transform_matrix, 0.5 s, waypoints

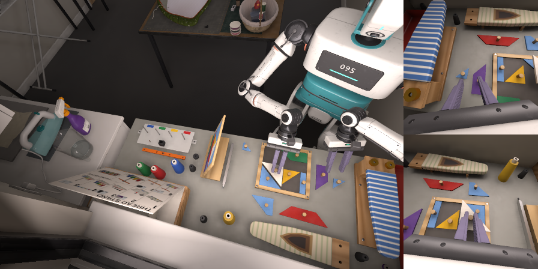R 496 -8 73, 53 22 -82, 39 -92 0, 14. L 345 179 76, 35 28 -89, 64 -77 1, 42. Base. Camera 848 33 1013, -27 -40 -88, -65 75 -14
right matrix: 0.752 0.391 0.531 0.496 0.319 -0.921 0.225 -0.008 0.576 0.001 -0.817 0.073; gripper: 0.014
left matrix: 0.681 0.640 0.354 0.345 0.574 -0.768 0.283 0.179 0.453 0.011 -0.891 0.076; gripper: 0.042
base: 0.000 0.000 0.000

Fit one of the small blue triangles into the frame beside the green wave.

right matrix: 0.753 0.393 0.528 0.493 0.319 -0.920 0.229 -0.004 0.576 -0.003 -0.818 0.068; gripper: 0.007
left matrix: 0.595 0.742 0.308 0.342 0.661 -0.670 0.338 0.206 0.457 0.003 -0.889 0.069
